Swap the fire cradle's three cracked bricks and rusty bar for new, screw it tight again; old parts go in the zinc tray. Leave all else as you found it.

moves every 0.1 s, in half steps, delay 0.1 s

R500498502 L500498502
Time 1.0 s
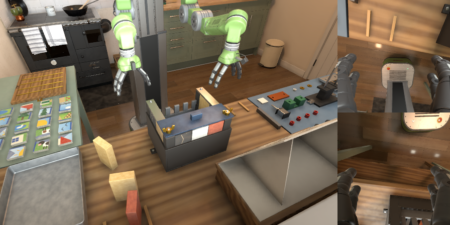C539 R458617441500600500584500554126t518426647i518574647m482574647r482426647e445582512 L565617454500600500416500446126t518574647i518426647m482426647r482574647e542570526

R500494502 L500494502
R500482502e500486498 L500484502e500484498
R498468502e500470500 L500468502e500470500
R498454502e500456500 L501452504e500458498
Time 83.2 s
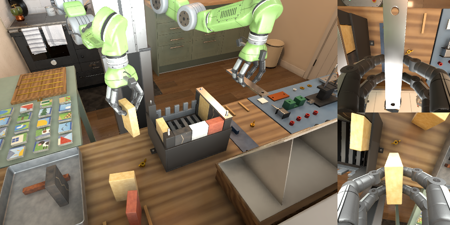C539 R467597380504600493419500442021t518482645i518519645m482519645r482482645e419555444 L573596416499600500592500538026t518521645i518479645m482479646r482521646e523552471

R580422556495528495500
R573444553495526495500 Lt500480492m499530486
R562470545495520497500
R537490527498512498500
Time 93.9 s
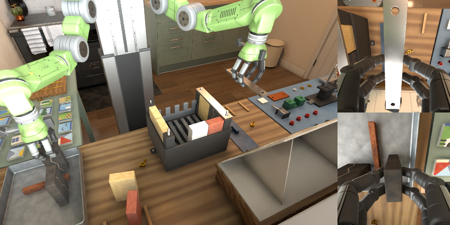C539 R399628356501600500461500592021t519481645i518518646m482518645r482482645e408570433 L573596416500600500592500538026t518521646i518479645m482479646r482521646e523552471

hold
hold
hold
hold
R502496502
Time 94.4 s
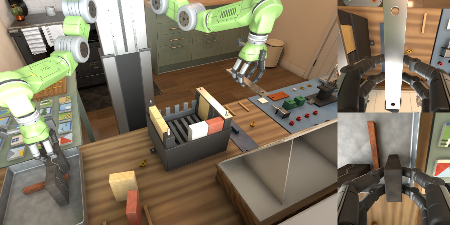C539 R399629356500600500461500592021t519481645i518518646m482518645r482482645e408570433 L573596416500600500592500538026t518521646i518479645m482479646r482521646e523552471

hold
hold
hold
R500500502t500511496i500483494m500484494r500517494
Rt500501500i500499500m500499500r500501500
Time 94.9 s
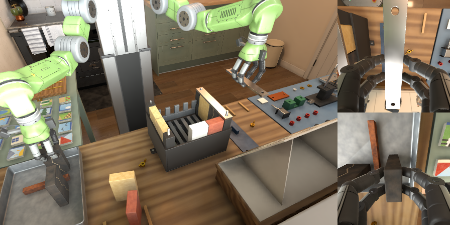C539 R399629356500600500461500592021t519481645i518518646m482518645r482482645e408570433 L573596416500600500592500538026t518521646i518479645m482479646r482521646e523552471

Rt500499500i500501500m500501500r500499500
R500492502t500499500i500501500m500501500r500499500
R508464497500496500500t500498500i500501500m500501500r500499500
R522434488500488500500t500498500i500502500m500502500r500498500
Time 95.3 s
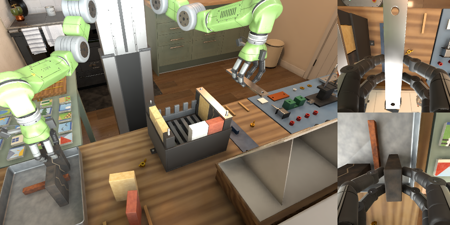C539 R399628356500600500461500592025t519479646i518520646m482521646r482479646e408570433 L573596416500600500592500538026t518521646i518479645m482479646r482521646e523552471

R552428472498474502500t500491500i500510500m500509500r500490500
R580440457499462504500t500489500i500513500m500512500r500488500
R599462446497452507500
R604478441495448505500i500505500
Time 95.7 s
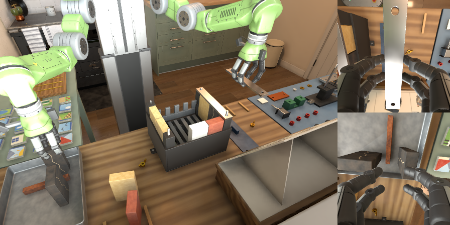C539 R409616351499600499447500585041t519471646i518528646m482528646r482472646e410565428 L573596416500600500592500538026t518521646i518479645m482479646r482521646e523552471

R608492441495448505500
R608496441494448503500
R606500441492448503500t499499500
R606502441492448501500
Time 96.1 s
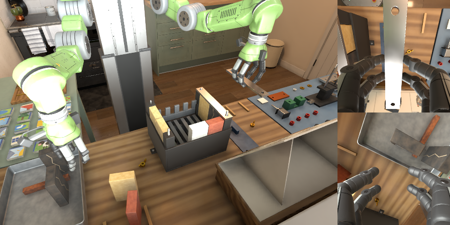C539 R431613338495600495420499560050t519467646i518533646m482533646r482467646e419560416 L573596416500600500592500538026t518521646i518479645m482479646r482521646e523552471

R606502441492448501500
R604504441492448501500
R604506441490446500500
R603508444490448498500
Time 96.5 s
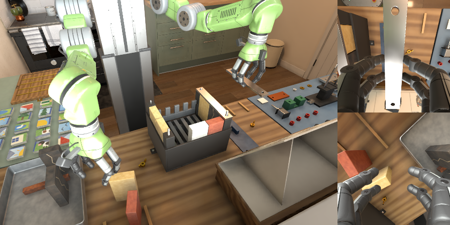C539 R453614325496599490404499527051t518466646i518533646m482533646r482467646e429554404 L573596416500600500592500538026t518521646i518479645m482479646r482521646e523552472

R591516449491454497500
R572520458493462497500
R541514477495478497500
R513504492
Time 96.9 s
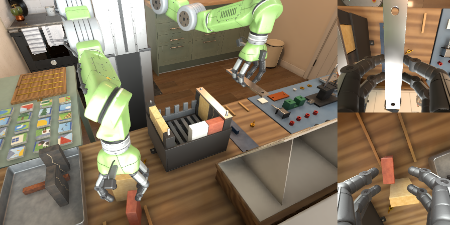C539 R473617314500599485400499494051t518466646i518533646m482533646r482467646e440544394 L573596416500600500592500538026t518521646i518479645m482479646r482521646e523552472

R496502503498500498500
hold
hold
hold
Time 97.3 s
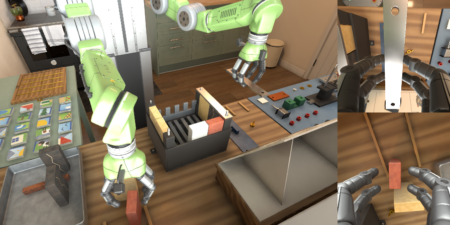C539 R475618313501599484400500490051t518466646i518533646m482533646r482467646e441543393 L573596416499600500592500538026t518521646i518479645m482479646r482521646e523552472

hold
hold
R494520503498502500500t500504500i500495500m500496500r500505500
R492542503t500510500i500490500m500490500r500510500
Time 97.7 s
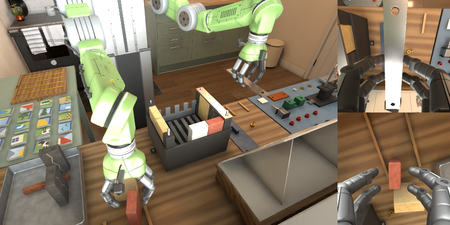C539 R475618313502599483400500491051t518466646i518533646m482533646r482467646e441543393 L573596416499600500592500538026t518521646i518479645m482479646r482521646e523552472

R492556503t500511500i500488500m500489500r500512500
R496550501498500498500t500511500i500488500m500489500r500511500
R496532503t500503500i500495499m500495499r500505499
Rt500513496i500481493m500481493r500519493
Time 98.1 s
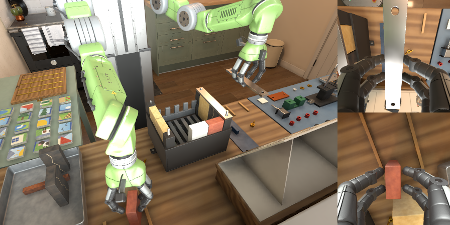C539 R474628313501598483400500492028t518478646i518522647m482523646r482478646e441544391 L573596416500600500592500538026t518521646i518479645m482479646r482521646e523552472

Rt500523489i500467483m500467484r500533483
Rt500529485i500460476m500460477r500541476
R497496505i500461477m500462478r500539477
Rt501527486i500463478m500463479r500538478
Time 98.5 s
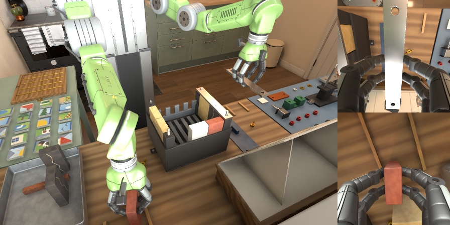C539 R474630313502598482400500492020t518482645i518518645m482518645r482482645e441544391 L573596416499600500592500538026t518521646i518479645m482479646r482521646e523552472

Rt501526487i500463479m500464480r500537479 Li499529486m499529487r499471486
Rt500525487 Li499529486m499529487r499471486
Rt500525488i500464480r500536480 Li499529486m499529487r499471486
Lt501480492i499529486m499529487r499471486
Li499529486m499529487r499471486
Rm500465481 Li499529486m499529487r499471486
Li499529486m499529487r499471486
R495492507
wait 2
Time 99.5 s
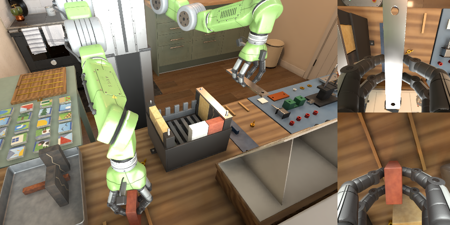C539 R474630313502598482400500491020t518482645i518518645m482518645r482482645e441544391 L573596416499600500592500538026t519521645i518479645m482479646r482521646e523552472

hold
R497494505
R497492505
R497480505
R502462510500506500500
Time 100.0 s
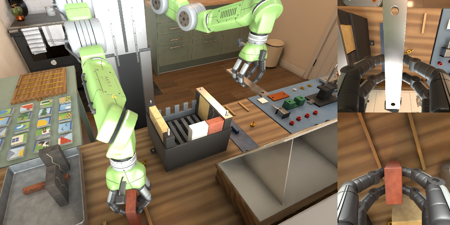C539 R474630313502598482400500491021t518482645i518518645m482518645r482482645e441545392 L573596416499600500592500538026t519521645i518479645m482479646r482521646e523552472

R514436528502518500500
R528412552504532499500
R541400570504546499500
R549398581506554499500
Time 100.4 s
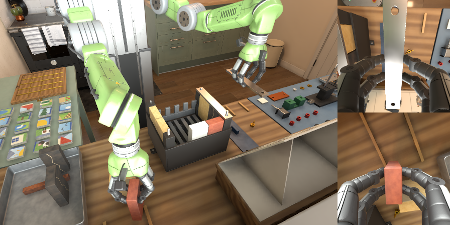C539 R477619318500599483400500503021t518482645i518518645m482518645r482482645e441548397 L573596416499600500592500538026t519521645i518479645m482479646r482521646e523552472

R554402587508558499500
R554402587508560499500
R554402587508560499500
R552404585508560497500
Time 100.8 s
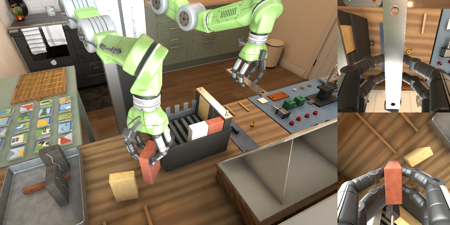C539 R487599334495599488409501542020t518482645i518518645m482518645r482482645e446546405 L573596416499600500592501538026t519521645i518479645m482479646r482521646e523552472

R554406587506560497500
R555412591505562495500
R558428598505566495500t500524488i500465481r500535481
R555462593507562495500
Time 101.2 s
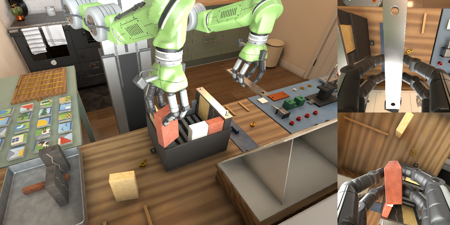C539 R499581352494600493434501575020t518482645i518518645m482518645r482482645e452539411 L573596416499600500592500538026t519521645i518479645m482479646r482521646e523552472

R536518563506542497500e512496524 Le503500495
R515552530504520497500e500516514
R502544510502508498500e497518505
hold
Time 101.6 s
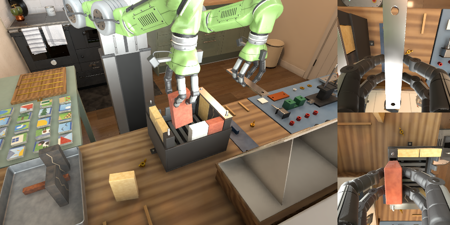C539 R507582365495600498461500592021t518482645i518518645m482518645r482482645e454539417 L574596416499600500592501538026t519521645i518479645m482479646r482521646e523552471

hold
hold
hold
hold
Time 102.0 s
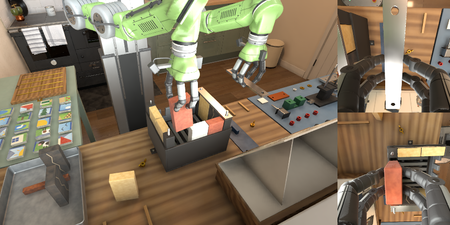C539 R507584365496600498462500592021t518482645i518518645m482518645r482482645e454540417 L573596416499600500592500538026t519521645i518479645m482479646r482521646e523553471

R496498501
hold
hold
hold
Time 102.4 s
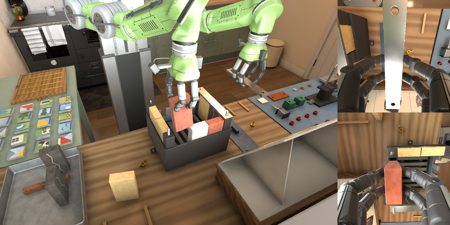C539 R507584365496600498462500592021t518482645i518518645m482518645r482482645e454540417 L573596416499600500592501538026t519521645i518479645m482479646r482521646e523553471

hold
R498502502
R498510500
R496514499500498498500
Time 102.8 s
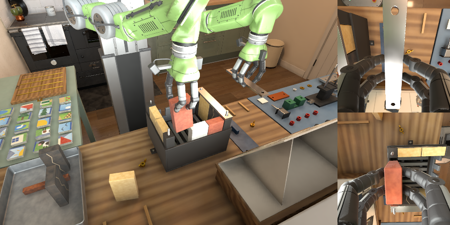C539 R507585365496600498462500592021t518482645i518518645m482518645r482482645e454540417 L573596416499600500592501538026t519521645i518479645m482479646r482521646e523553471

R492512499
R488506500
R488502498500500500500
R496502501499500504500
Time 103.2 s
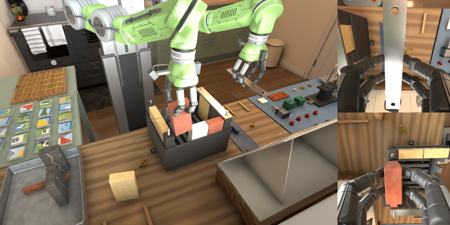C539 R507588364496600498461500592021t518482645i518518645m482518645r482482645e453543417 L573596416499600500592501538026t519521645i518479645m482479646r482521646e523553471

R505510505496500511500
R511520508494500513500
R512530510494500513500
R509536509494500511500
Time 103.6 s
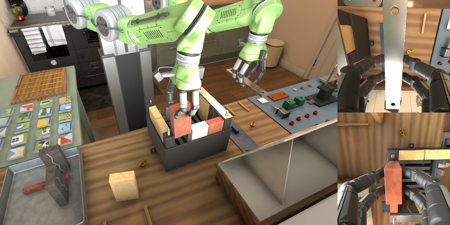C539 R508592365489599495461500592021t518482645i518518645m482518645r482482645e456542417 L573596416499600500592500538026t519521645i518479645m482479646r482521646e523553471

R507540507495500509500
R503548504
R498552502
R496558501
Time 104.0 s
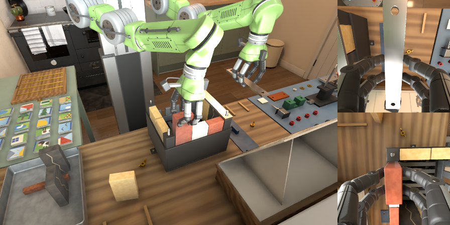C539 R510602366483598493461500592021t518482645i518518645m482518645r482482645e459545418 L573596416499600500592501538026t519521645i518479645m482479646r482521646e523553471

R498556498
R500548500
R498538502
R496526503
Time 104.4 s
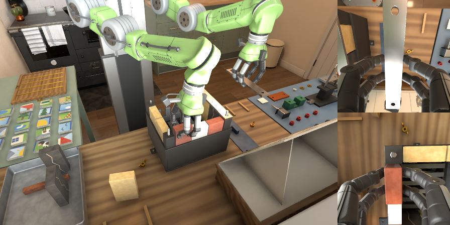C539 R510613365483598493461500592021t518482645i518518645m482518645r482482645e459550418 L573596416499600500592500538026t519521645i518479645m482479646r482521646e523553471

R494516503
R496506503
hold
hold
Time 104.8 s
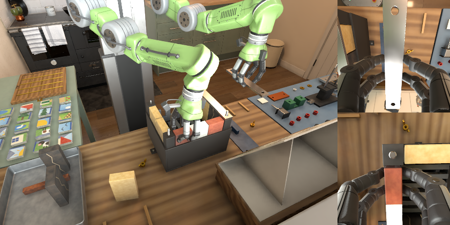C539 R510617365484598493461500592021t518482645i518518645m482518645r482482645e459552418 L573596416499600500592501538026t519521645i518479645m482479646r482521646e523553471

Lt499481492m501529487r501471486
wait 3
Lt500480492i501529486m501530487r501470486
hold
hold
R494500501t500513495i500481492m500481492r500519492 L455494485
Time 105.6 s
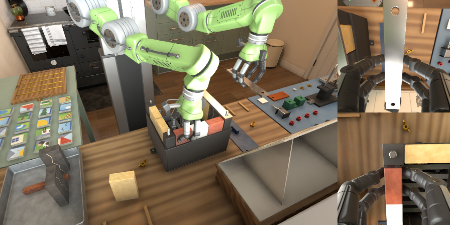C539 R510617365484598493461500592021t518482645i518518645m482518645r482482645e459552418 L573596416499600500592501538026t518521646i518479645m482479646r482521646e523553471

Rt500499500i500499500m500499500r500501500 L414494469
Ri500501500m500501500r500499500 L384496455
R494490503t500499500i500501500m500501500r500499500 L375498451
R492456501t500499500i500501500m500501500r500499500e500496498 L373500449e464504491
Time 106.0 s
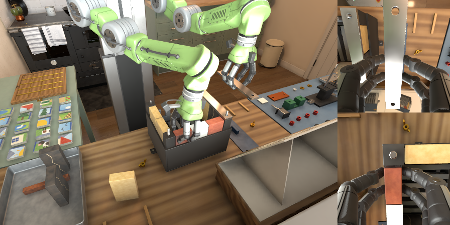C539 R510617365484598493461500592024t518479646i518520646m482520645r482480646e459552418 L560596410500600500592500538026t518521646i518479645m482479646r482521646e517554472

R482422501t500498500i500502500m500502500r500498500 L375500451t500481492i501529487m501529487r501471486
R449410498501500496500t500495500i500506500m500506500r500495500 L375502451500498502500
R409422500503500493500t500495501m500506501r500494501 L373502451
R380444496505500493500i500505501 L371500449
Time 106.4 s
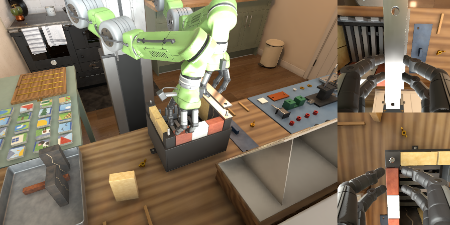C539 R506605365485599493461501592030t518477646i518522646m482522645r482477646e455551419 L534597400500600501592500539026t518521646i518479645m482479646r482521646e510556470

R366464497505502493500t500498501 L371500449
R362482495507502493500 L373504449
R364492495507500491500m500501500 L377508450
R364496495505500493500 L390514454
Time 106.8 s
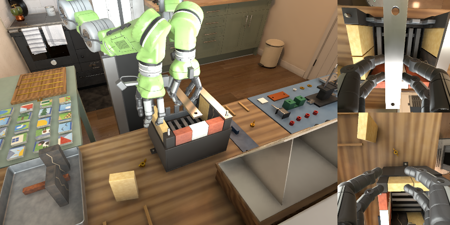C539 R481596364492600495462501592038t518473647i518527647m482527646r482473647e438554424 L509598389500600501592500539026t518521646i518479645m482479646r482521646e503557463

R366498497505500493500 L409516463
R378500497505500493500 L448510480498500500500
R397502500505500495500 L481502495
R438502502502500498500e474484514 Le500504498
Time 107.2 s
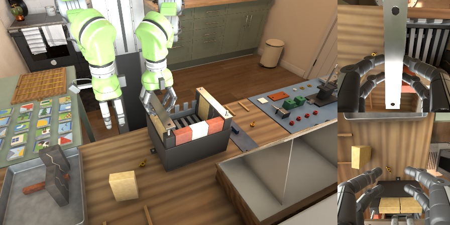C539 R454596362499600499461501592039t518473647i518527647m482527646r482473647e423556430 L490602381500600501592499539026t518521646i518479645m482479646r482521646e497559455

Re491484505
hold
hold
R500498502
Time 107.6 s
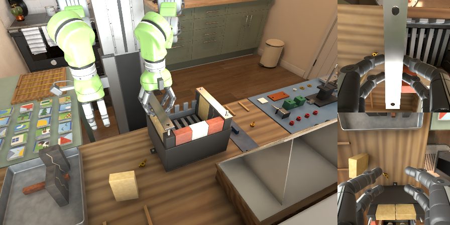C539 R446596362500600500461500592039t518473647i518527647m482527646r482473647e420554432 L490602381500600500592500539026t518521646i518479645m482479646r482521646e497560455

hold
hold
R501498504 L503494504
hold
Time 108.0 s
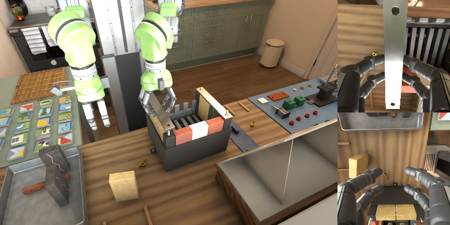C539 R446596362500600500461500592039t518473647i518527647m482527646r482473647e420554432 L490602381500600500592500539026t518521646i518479645m482479646r482521646e497560455

R503498504 L503496504
hold
hold
L500502502
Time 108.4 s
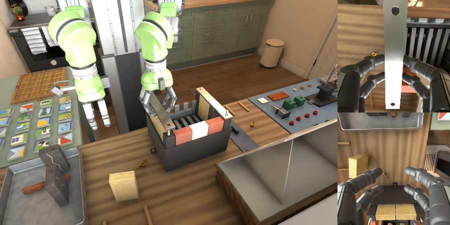C539 R447596362500600500461500592039t518473647i518527647m482527646r482473647e420554432 L490602381500600500592500539026t518521646i518479645m482479646r482521646e497560455

L501506504500502500500
L501508504
L501506504
L500506502
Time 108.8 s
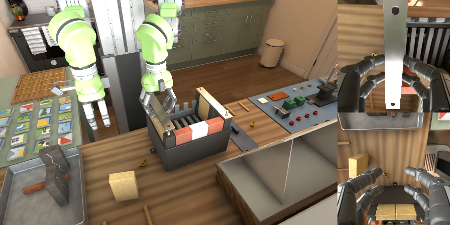C539 R446596362500600500461500592039t518473647i518527647m482527646r482473647e420554432 L490603381500600501592500538026t518521646i518479645m482479646r482521646e497561456

L500504502
hold
hold
hold
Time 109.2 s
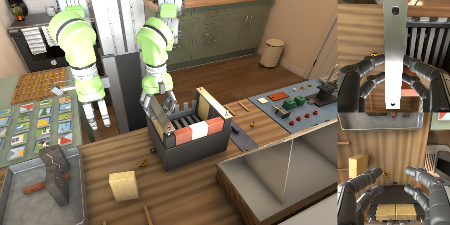C539 R447596362500600500461500592039t518473647i518527647m482527646r482473647e420554432 L490605381500600501592500538026t518521646i518479645m482479646r482521646e498561456

L500504502
L500514502
L500518502
L500516502
L500512502
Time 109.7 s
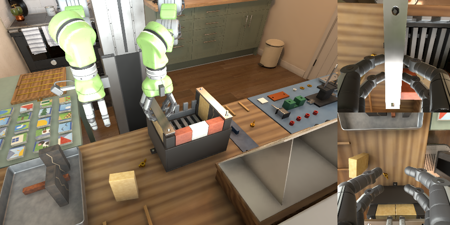C539 R447596362500600500461500592039t518473647i518527647m482527646r482473647e420554432 L490608381500600501592500538026t518521646i518479645m482479646r482521646e498563456

L501510504
L501504504
L501500504
hold
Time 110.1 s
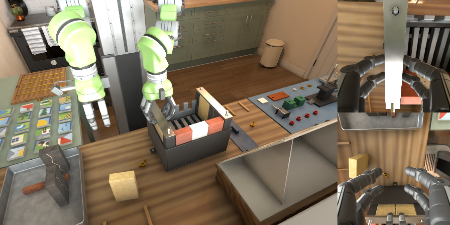C539 R447596362500600500461500592039t518473647i518527647m482527646r482473647e420554432 L490610381500600501592500538026t518521646i518479645m482479646r482521646e498564456

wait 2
L500500502t500485495i500522491m500523491r500477491
L500502502t500495499i500508498m500508498r500492498
L501500504t500501500i500499500m500499500r500501500
L505494505t500501500i500499500m500499500r500501500
L525472514t500502500i500499500m500499500r500501500
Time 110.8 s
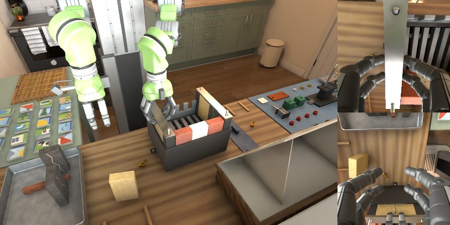C539 R446596363500600499461500592039t518473647i518527647m482527646r482473647e420554432 L490611381500600500592500538028t518522646i518478646m482478646r482522646e498564456

L552448524t500502500i500499500m500499500r500502500
L587448537t500506500i500498499m500497499r500506500
L609466548t500511500i500491500m500490499r500512500
L619484552t500511500i500489500m500489500r500512500
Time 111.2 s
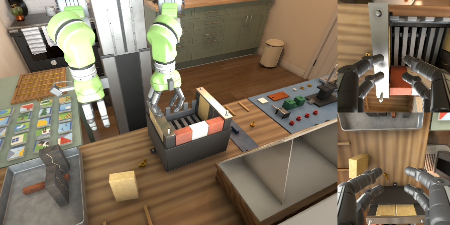C539 R446597362500600500461500592039t518473647i518527647m482527646r482473647e420554432 L500603385500600500592500538035t518525646i518475646m482474646r482525646e501562460

L619492552
L619498550i500495500
L615502549m500498500
L602512545t500501500
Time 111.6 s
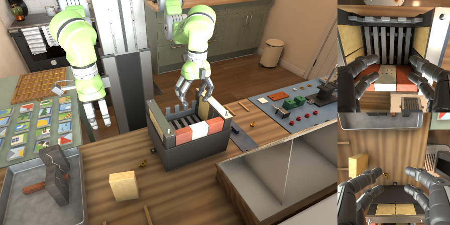C539 R447596363500600499461500592039t518473647i518527647m482527646r482473647e420554432 L524601395499600500592501538056t518536646i518464646m482464646r482536646e508561467

L583518538
L548516525500500498500
L518506511
hold
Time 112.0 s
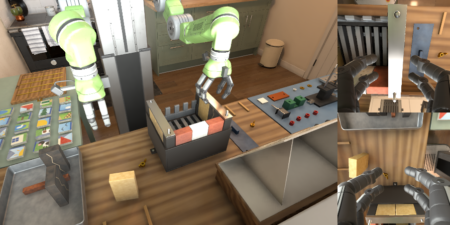C539 R447596363500600500461500592039t518473647i518527647m482527646r482473647e420554432 L541604403499600500592501538058t518537646i518463646m482463646r482536646e512562471

hold
hold
hold
L500512502t500495500i500505500m500505500r500495500
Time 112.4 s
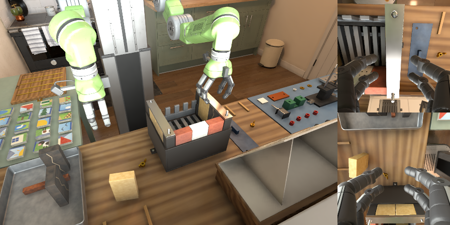C539 R447596362500600499461500592039t518473647i518527647m482527646r482473647e420554432 L541604403500600500592500538058t518537646i518463646m482463646r482536646e512562471

L500524502t500489500i500511500m500511500r500489500
L500530500t500489500i500512500m500512500r500488500
L500526500t500489500i500512500m500512500r500489500
L498516500t500497500i500505499m500505499r500495499
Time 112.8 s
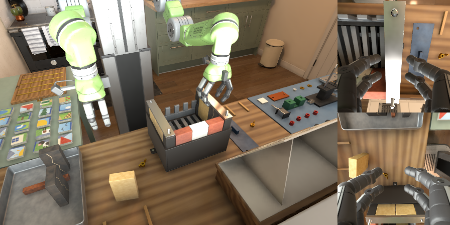C539 R447596363500600499461500592039t518473647i518527647m482527646r482473647e420554432 L541608403500600500592500538040t518528646i518471646m482471647r482528646e512564471

Lt500487496i500519494m500519494r500481494
Lt500497500i500499500m500503500r500497500
Lt500492498i500511497m500512497r500488497
Lt501481493i500527489m500528489r500473489
Lt501472487i500540479m500540478r500461479
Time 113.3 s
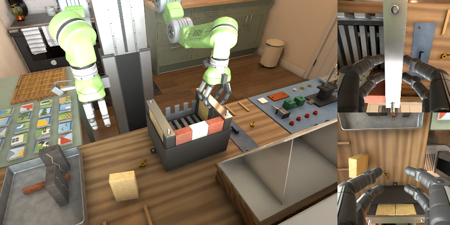C539 R447596363500600499461500592039t518473647i518527647m482527646r482473647e420554432 L541610402500600500592500538027t518521646i518478646m482478646r482522646e511565472

Lt500475488i500536481m500536480r500464481
Lt500478490i500532485m500533484r500467484
Lt500480491i500530487m500530486r500470486
Lt500481492i500528488m500528487r500472487
Li500527488m500527488r500472488
Lt500482492r500473488
R505496503500498500500t500497500i500503500m500503500r500498500 L500496502t500482493i500526489m500526488
R537482515500484500500t500494500i500506500m500506500r500494500 L500486502
R573470525500466500500t500494500i500506500 L500474502
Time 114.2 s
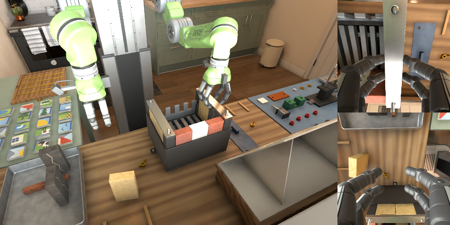C539 R448596363500600500460500592041t518471647i518528647m482529646r482472647e420554432 L541610403500600500592500538026t518521646i518479646m482479646r482521646e511565472

R603476537500452500500 L500464502
R620490542500444500500 L500464502
R626502545500442500500 L500462502
R628506545502440500500 L505462505
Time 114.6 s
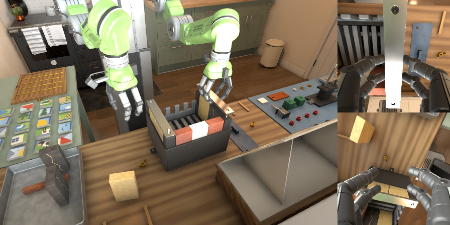C539 R469592370499600500431500572051t518467647i518533647m482533646r482467647e426551432 L541604403500600500592500538026t518521646i518479646m482479646r482521646e512563471

R628510543502440498500 L533456517
R628510543500440498500 L569454530t500483493m500526489r500474489
R628510545500440498500 L602464543
R629510547500440498500 L617482553
